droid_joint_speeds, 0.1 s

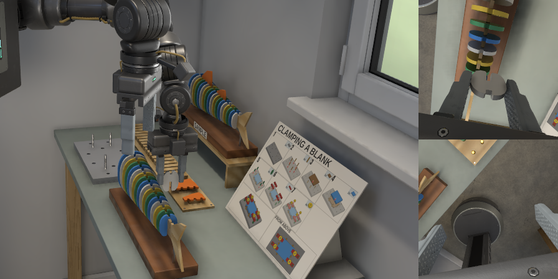R joints 129 21 -128 85 -72 37 147, 581 -252 442, 0 0 -100, 0 -100 0, 110. L joints 97 4 -114 78 -69 12 108, 565 70 211, -1 0 -100, 83 55 0, 41. Torso joints 835. Base. Camera 870 -1209 835, -16 92 -37, 98 19 7

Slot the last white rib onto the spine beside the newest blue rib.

[0.01, 0.00, 0.00, 0.00, 0.00, 0.00, 0.00, 0.00, -0.15, -0.46, -0.12, -0.70, 0.04, 0.18, -0.18, 0.69, -0.002, 0.000, 0.000, 0.00]
